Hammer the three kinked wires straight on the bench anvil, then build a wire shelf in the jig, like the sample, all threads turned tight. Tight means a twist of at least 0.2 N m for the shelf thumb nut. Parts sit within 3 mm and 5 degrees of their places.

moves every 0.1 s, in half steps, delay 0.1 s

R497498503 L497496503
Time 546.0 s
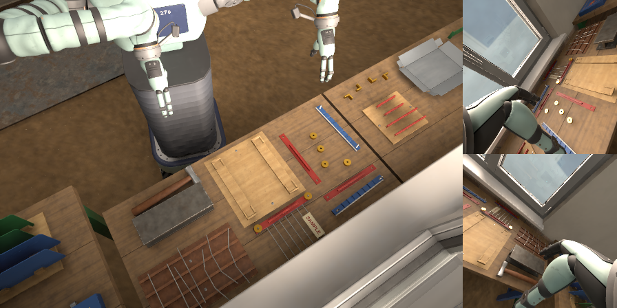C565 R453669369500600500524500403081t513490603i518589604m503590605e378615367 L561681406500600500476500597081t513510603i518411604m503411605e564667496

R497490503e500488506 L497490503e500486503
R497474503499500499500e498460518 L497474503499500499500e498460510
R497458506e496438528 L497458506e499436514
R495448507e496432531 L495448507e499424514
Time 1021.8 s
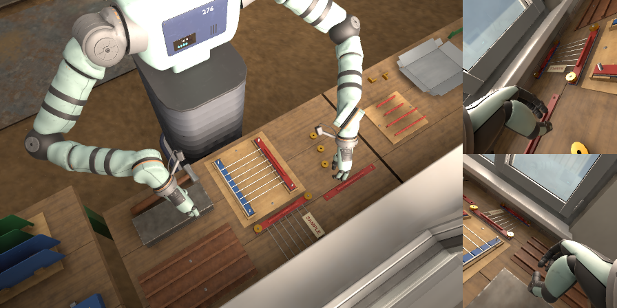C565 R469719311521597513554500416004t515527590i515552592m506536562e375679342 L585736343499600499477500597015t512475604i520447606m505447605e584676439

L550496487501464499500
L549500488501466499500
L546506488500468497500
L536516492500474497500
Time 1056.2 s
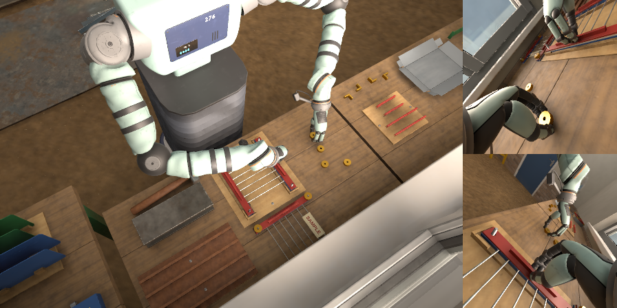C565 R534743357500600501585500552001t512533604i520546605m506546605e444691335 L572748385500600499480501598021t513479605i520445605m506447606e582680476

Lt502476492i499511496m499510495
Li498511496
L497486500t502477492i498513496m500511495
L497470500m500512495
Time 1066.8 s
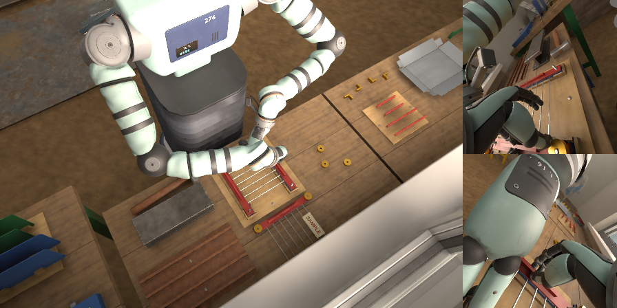C565 R534743357499600501585500552001t512533604i520546605m505547605e444691335 L514742369500600500541500591047t506486603i520427606m505427605e578692441

L507500529t511509501
L520502525t507513501
L526502514t502516501
L530500500t497514500
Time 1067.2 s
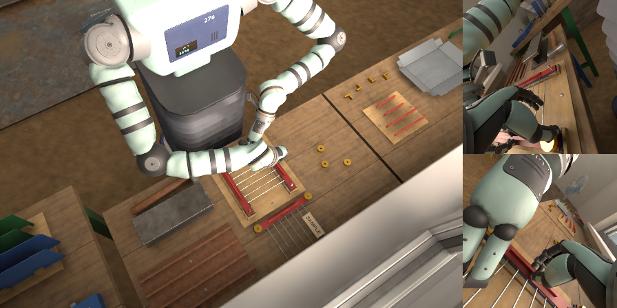C565 R534743357500600500585500552001t512533604i520546605m505547605e444691335 L516742373500600500540500592050t521489605i520427606m505427605e579691445

L525498486t495510499
L517498477t494505499
L504498475t493500500
L491496476t492495500
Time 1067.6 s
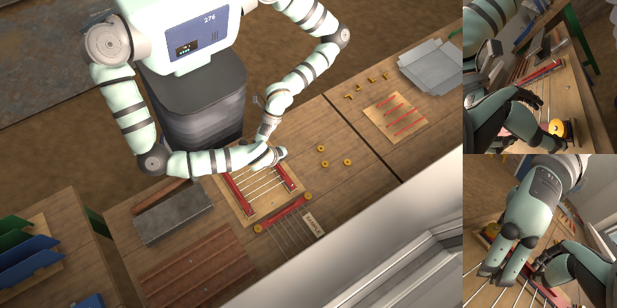C565 R534743357499600500585500552001t512533604i520546605m505546605e444691335 L521742370500600500540500592065t519505604i520427606m505427605e581688444

Rt502517493i498491496m499491495 L481496479t493493500
L472498487t497491500
L470498503t501492501
Rm500492496 L472498514t505493501
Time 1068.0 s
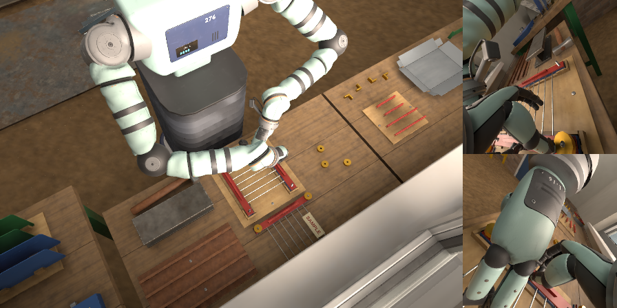C565 R534743357499600500585500552001t512533604i520546605m504546604e444691335 L518742366500600500540500591059t505498603i520427606m505427605e579690440

L478498515t510496501
Lt512499501
Lt513504501
Lt510507501
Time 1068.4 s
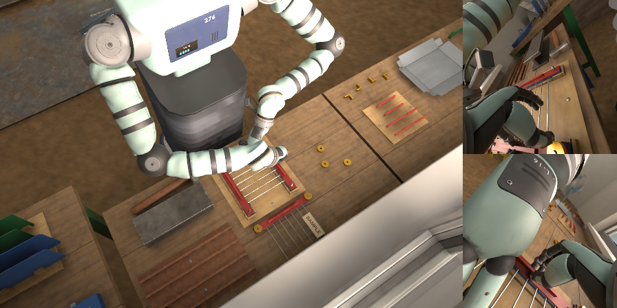C565 R534743357499600500585500552001t512533604i521546605m504546604e444691335 L514742368500600500541500591049t510488604i520427606m505427605e578692440

Lt507508501
Lt504508500
Lt502508500
Lt500507500
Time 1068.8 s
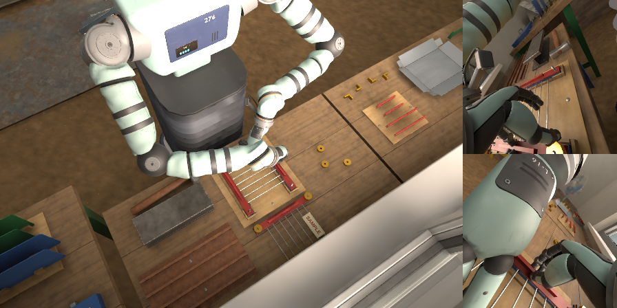C565 R534743357499600500585500552001t512533604i521546605m504546604e444691335 L514742368500600500540500592053t518492605i520427606m505427605e577692440

Lt498507500
Lt497506499
Lt496506499
Lt495506499
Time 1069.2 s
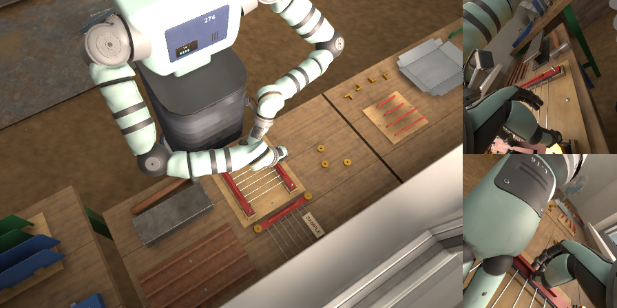C565 R534743357500600500585500552001t512533604i521546605m504546605e444691335 L514742368500600500540500592055t517494605i520427606m505427605e577692440

hold
Lt494507499
Lt494507499
Lt493507499
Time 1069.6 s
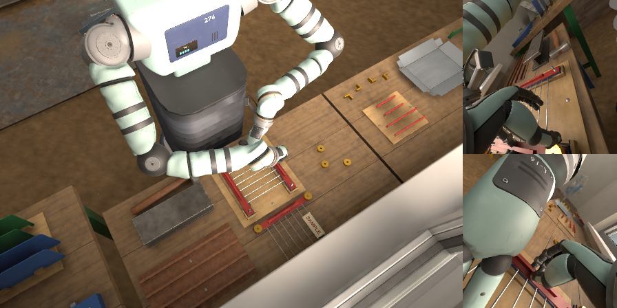C565 R534743357500600500585500552001t512533604i521546605m504546605e444691335 L514742368500600500540500592055t516494605i520427606m505427605e577692440

L502498509t492507499
L503498524
L508498530500500500500t492508499
L517498528
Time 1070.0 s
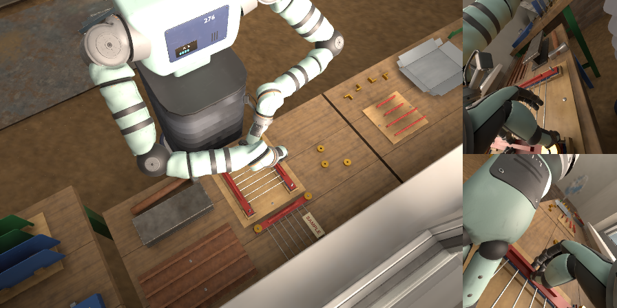C565 R534743357500600500585500552001t512533604i521546605m504547605e444691335 L514742372500600500539500592055t515494605i520427606m505427605e578692443

L526498517t492508498
L528500504t492504498
L526500493t495500499
L518498484t503495501
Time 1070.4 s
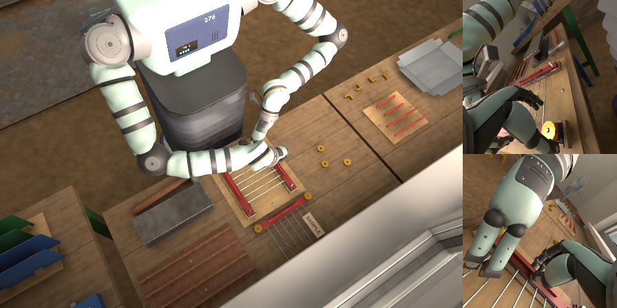C565 R534743357499600500585500552001t512533604i521546605m504546605e444691335 L519742373500600500540500592062t507501603i520427606m505427605e580690446

L507496478t505494502
L496496474t505495501
L485498478
L477498486t504497500
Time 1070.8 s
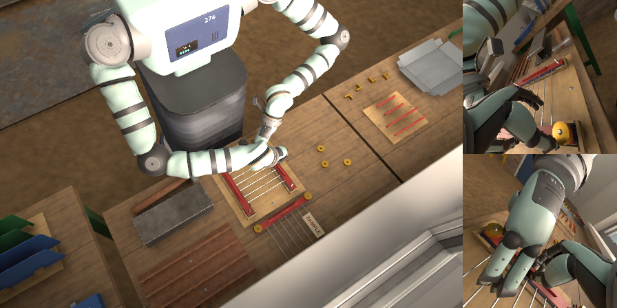C565 R534743357499600500585500552001t512533604i521546605m504546605e444691335 L521742368500600500540500592059t510498604i520427606m505427605e581688443

L470498497t504496501
L470498508t507496501
L475498520t510497501e493508504
L482498530t514501501e499504514
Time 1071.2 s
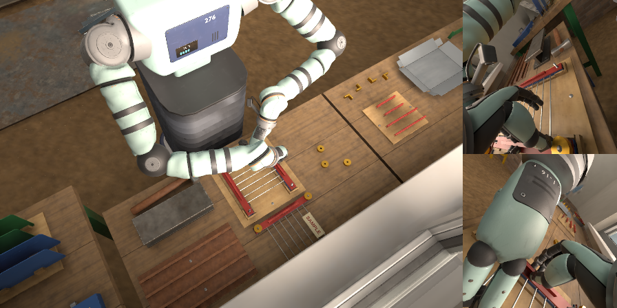C565 R534743357499600500585500552001t512533604i521546605m504546605e444691335 L516742368500600500541500591050t505489604i520427606m505427605e578691440

L497500532t512507501
Rt500516494i497490496 L513500529t508510500
L523500520t502510500
L526500508t498509500
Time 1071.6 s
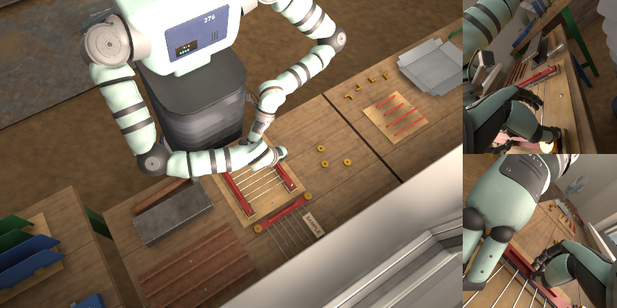C565 R534743357499600500585500552001t512533604i520546605m504546605e444691335 L516742373500600500540500592053t520492605i520427606m505427605e579691444

L524498494
L519498483t496503499
L508498476t495499500
L498498474t494496500
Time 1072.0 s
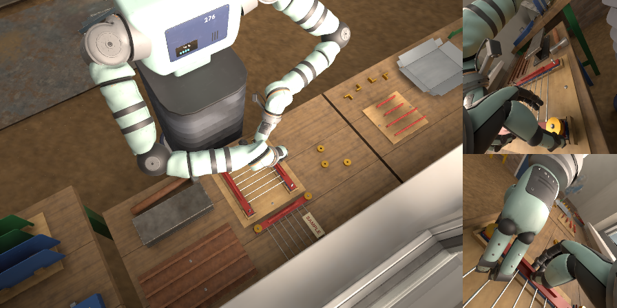C565 R534743357499600500585500552001t512533604i520546605m504546604e444691335 L521743372500600500540500592062t518501604i520427606m505427605e582688445

L487496477t495494500
L477496483t496491500
L474496486t500491500
L478498485t504492501
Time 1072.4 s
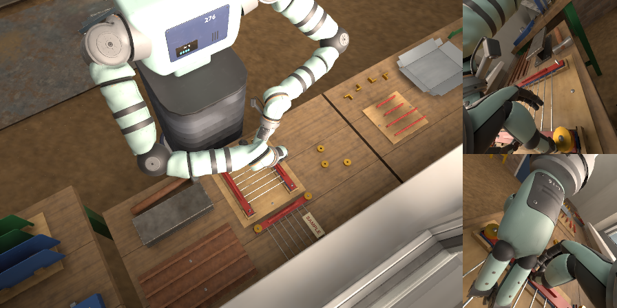C565 R534743357499600500585500552001t511532604i520546605m504546604e444691335 L518743366500600500540500592057t507496603i520427606m505427605e579689440

L479498492500492500500t506494501
L478498506500478500500t504498501
L481498517500468500500t502502500
L487498528500466500500t501503500
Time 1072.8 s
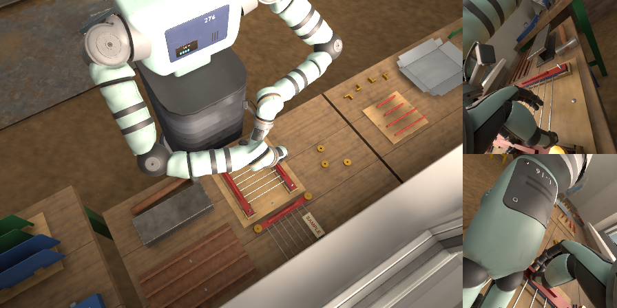C565 R534743357499600500585500552001t511533604i520546605m504546604e444691335 L514743367500600500527500596053t512492605i520427606m505427605e574696440

L500496535499466499500t500503500
L511496539499466499500
L524498538500466500500
L536498537500466500500
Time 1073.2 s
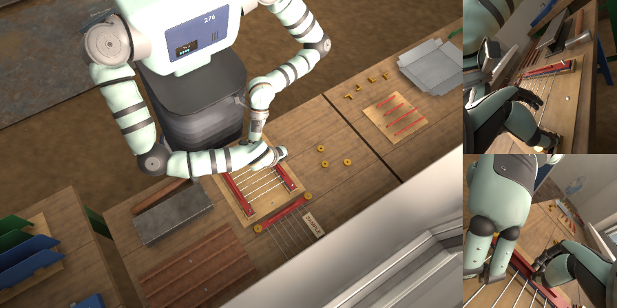C565 R534743357499600500585500552001t511533604i520546605m504546604e444691335 L517742375499600500500500600056t513495605i520427606m505427605e569702451

L533498527500474500500e501498537
L516498512
L503498503500498497500
hold
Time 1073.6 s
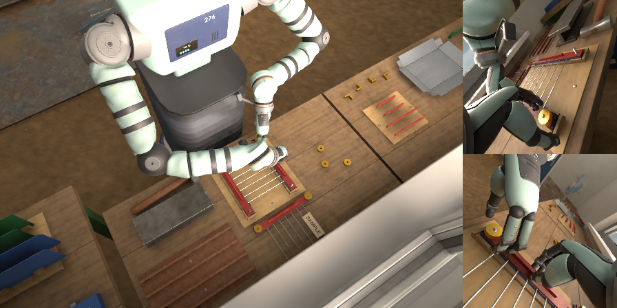C565 R534743357499600500585500552001t511533604i520546605m504546604e444691335 L521742379500600499489501599056t513495605i520427606m505427605e570701457

L497498500
hold
hold
hold
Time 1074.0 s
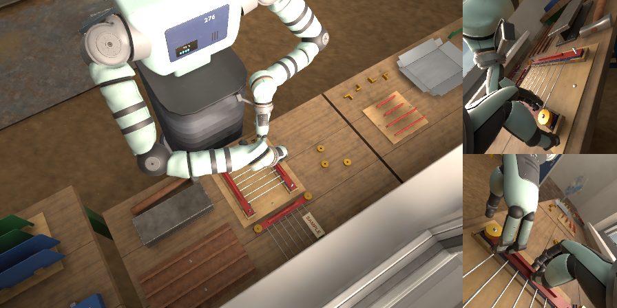C565 R534743357499600500585500552001t511533604i520546605m504546604e444691335 L521742379500600499489501599056t513495605i520427606m505427605e569702457

hold
hold
hold
hold
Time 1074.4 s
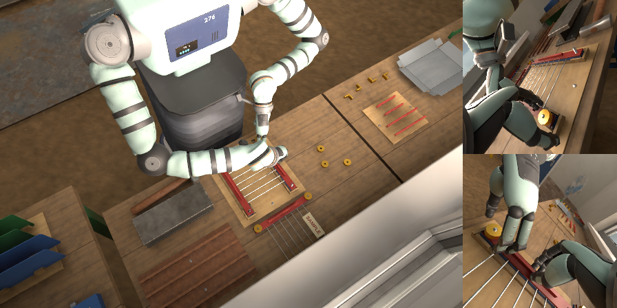C565 R534743357499600500585500552001t511533604i520546605m504546604e444691335 L521742379500600500489501599056t513495605i520427606m505427605e569702457

hold
hold
Lt500498500i500501500m500503500
Lt500496500i500504500m500505500
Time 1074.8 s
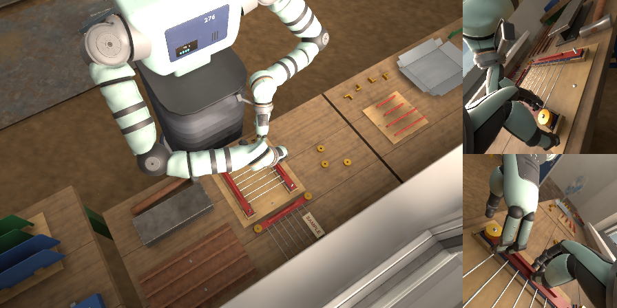C565 R534743357499600500585500552001t511533604i520546605m504546604e444691335 L521742379500600500489501599055t513495605i520427606m505427605e569702457

Lt500496500m500505500
Lt500496500i501504500m500505500
Rt501517493 Lt500496500i501504500m500505500
Lt500496500i500504500m500505500
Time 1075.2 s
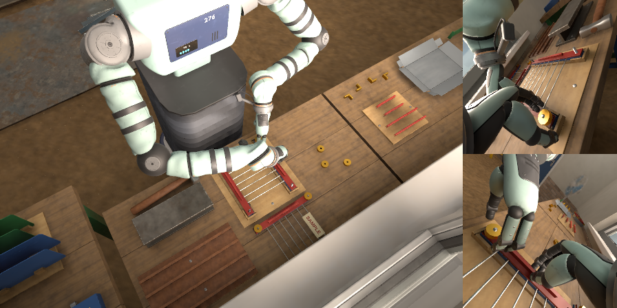C565 R534743357499600500585500552001t511533604i520546605m504546604e444691335 L521742379500600500489501599046t513490605i520431606m505433605e569702457

Lt500496500i500505500m500505500
Lt500496500i500505500m500505500
Lt500496500i500506500m500505500
Lt500496500i500506500m500505500
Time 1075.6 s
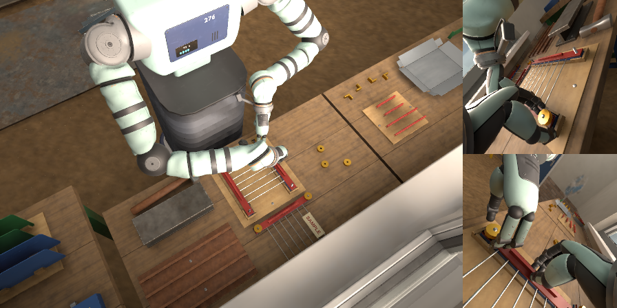C565 R534743357499600500585500552001t511533604i520546605m504546604e444691335 L521742379500600500489501599034t513485605i520438606m505440605e569702457

Lt500496500i500506500m500505500
Lt500495500i500506500m500505500
Lt500495500i500506500m500505500
Lt500495500i500501500m500501500
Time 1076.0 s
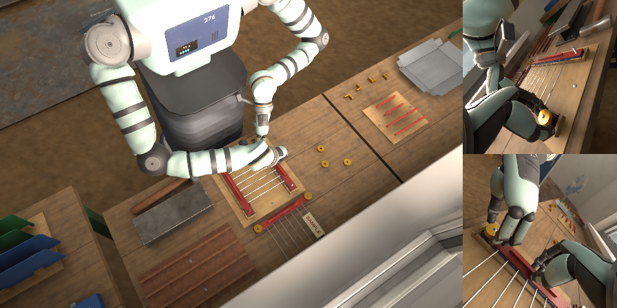C565 R534743357499600500585500552001t511533604i520546605m504546604e444691335 L521742378500600499489501599024t513481605i520443606m505444606e569702456

Lt500495500m500500499
Lt500495500
L499498501t500495499
Lt501489497i499509498m500507498
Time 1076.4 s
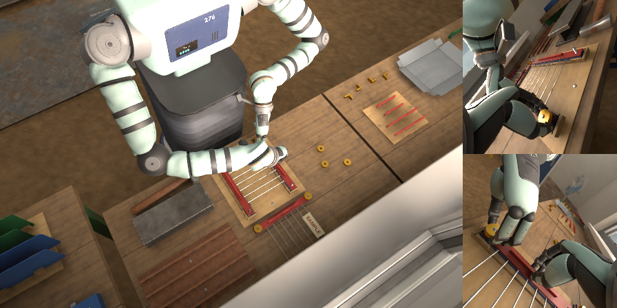C565 R534743357499600500585500552001t511533604i520546605m504546604e444691335 L521742379500600499489501599020t513476605i520443606m505444605e569702456

Lt502478491i498516495m499513495
Lt504469485i497520492m499517492
L497498500500502500500i497519493
L497496497500516500500i497519493m500515493
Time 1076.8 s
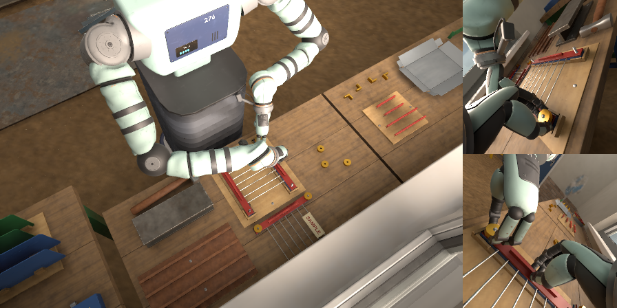C565 R534743357499600500585500552001t511533604i520546605m504546604e444691335 L521743378500600500489501599016t513474604i521445606m505447605e569702456

L496496496500532500500t504469485
L496498496500544500500m499514494
L496496498501554501500
L496496498501558501500
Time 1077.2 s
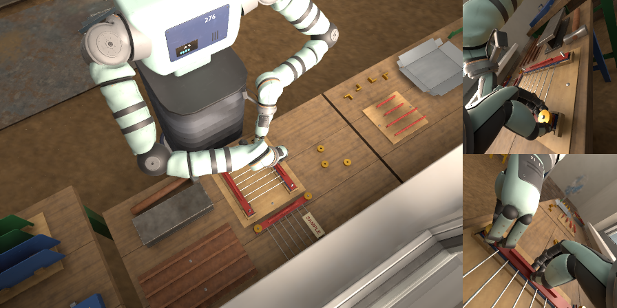C565 R534743357499600500585500552001t511532604i520546605m504546604e444691335 L521743378500600500521500598015t510475604i522447605m505447605e578692453

L499496499499558501500t508468485i496516494
L497496500499558501500
L497496500500560500500
L497496500500560500500
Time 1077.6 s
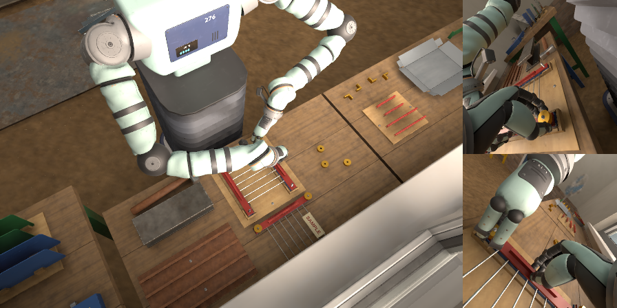C565 R534743357499600500585500552001t511533604i520546605m504546604e444691335 L521743378500600499561500579015t511475604i521446605m504448605e587679444

L497498500500558500500
L497496500501558501500t508467484i496517493
L497496500501558499500
L497496500501558499500
